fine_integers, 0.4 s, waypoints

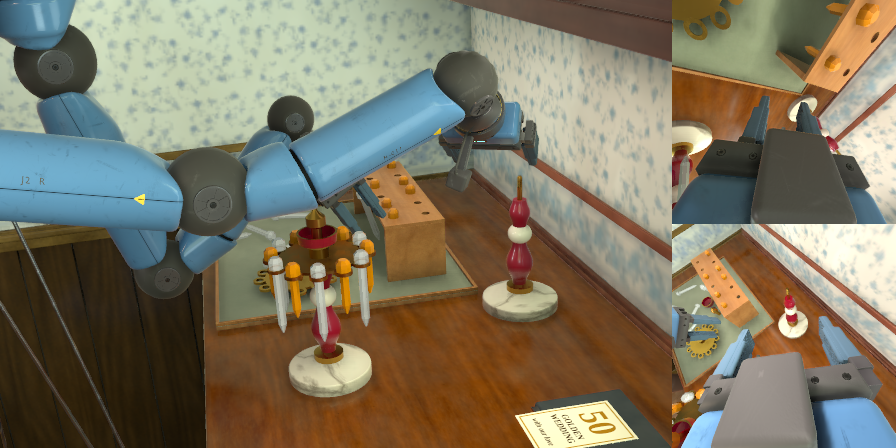R 699 256 311, 14 78 -61, 98 -18 0, 94. L 483 415 148, 47 18 -86, 69 54 49, 41. Base. Camera 704 -837 637, -20 91 -36, 98 18 -8
69945,25644,31119,-18401,-15364,-9135,9400,48268,41479,14830,12469,24322,5508,4082,0,0,0

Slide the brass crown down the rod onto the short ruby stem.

69931,25642,31131,-18401,-15364,-9138,9400,42176,41954,12780,16796,24912,8600,4082,3,6,3
